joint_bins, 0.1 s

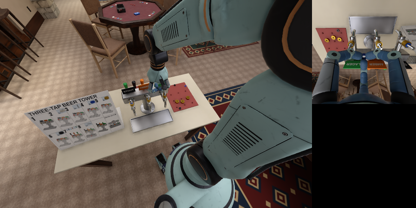R joints 1 -4 120 -1 56 -48, 343 -6 309, 0 -1 -100, 67 74 -1, 10, tips 0 -13 132, 11 6 133, -12 6 133. Torso joints 267. Base. Camera 33 176 741, 46 -26 -85, -49 -87 0

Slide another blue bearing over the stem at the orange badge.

119 132 127 126 125 137 0 128 128 128 128 128 128 128 128 128 128 128 128 128
